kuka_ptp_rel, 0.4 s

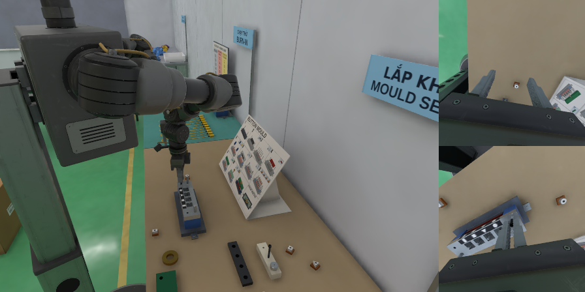R joints 76 -13 -120 92 -64 -15 -128, 350 52 106, 1 0 -100, 60 80 1, 8. L joints 86 36 -124 109 -56 -14 48, 440 275 143, 0 0 -100, 93 -37 0, 68. Torso joints 913. Base. Camera -53 -774 728, 52 72 -46, 81 -59 0

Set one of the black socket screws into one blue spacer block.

R: PTP_REL {A1 -1.79, A2 0.14, A3 0.02, A4 -1.67, A5 -0.03, A6 -1.01, A7 -1.58}
R: GRIP(0.0)
L: PTP_REL {A1 -0.05, A2 -0.04, A3 -0.01, A4 -0.07, A5 0.03, A6 -0.01, A7 -0.02}
